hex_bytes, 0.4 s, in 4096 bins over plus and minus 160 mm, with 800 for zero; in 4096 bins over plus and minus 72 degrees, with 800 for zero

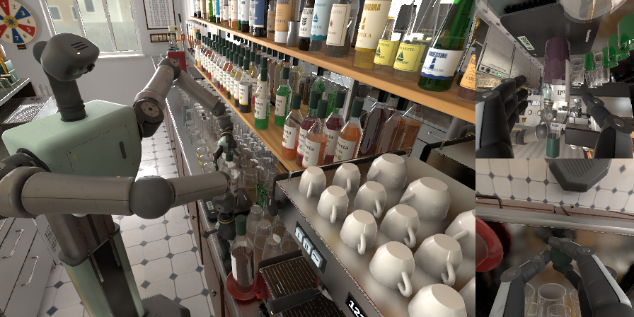R -29 818 700, 7 100 3, -49 1 87, 27, tips 0 -13 143, 23 -1 146, 0 32 147, -23 2 146. L -43 671 1046, 6 59 -81, 100 -1 6, 89, tips 0 55 145, 23 -53 147, 0 -52 147, -23 -53 147. Camera 850, 0 52 86, 100 0 0

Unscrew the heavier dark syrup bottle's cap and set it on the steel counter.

8067F3866800800800E6C80080080080080080080080080080080080080080080080080080049F800800800800800800800800800800800800
